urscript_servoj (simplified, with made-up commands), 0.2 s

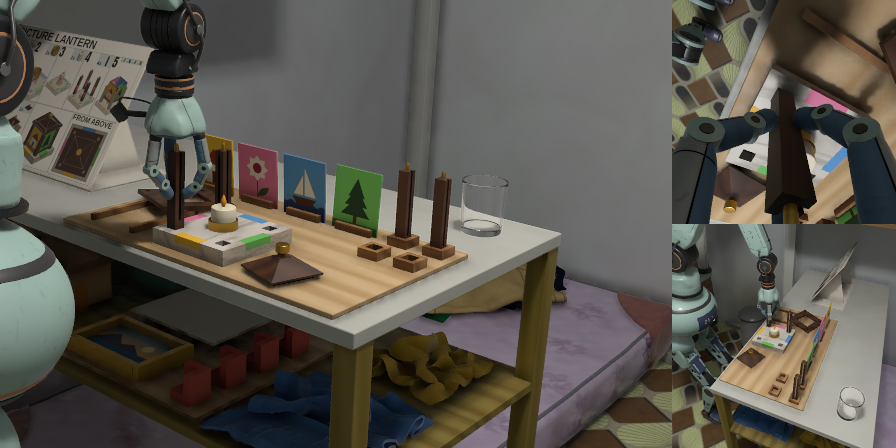R joints -9 21 128 -2 23 13, 360 66 879, 2 1 -100, 100 -3 2, 17, tips 0 -15 145, 15 9 146, -15 9 146. Torso joints 274. Base. Camera -636 -1018 1298, 76 58 -30, 62 -78 4
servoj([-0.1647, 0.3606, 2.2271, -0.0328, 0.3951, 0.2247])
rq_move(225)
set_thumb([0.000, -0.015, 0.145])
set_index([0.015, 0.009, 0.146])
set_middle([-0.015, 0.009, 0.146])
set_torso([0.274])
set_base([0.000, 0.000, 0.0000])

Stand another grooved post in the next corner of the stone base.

servoj([-0.1663, 0.3611, 2.2303, -0.0327, 0.3932, 0.2259])
rq_move(251)
set_thumb([0.000, -0.011, 0.144])
set_index([0.007, 0.006, 0.143])
set_middle([-0.008, 0.006, 0.143])
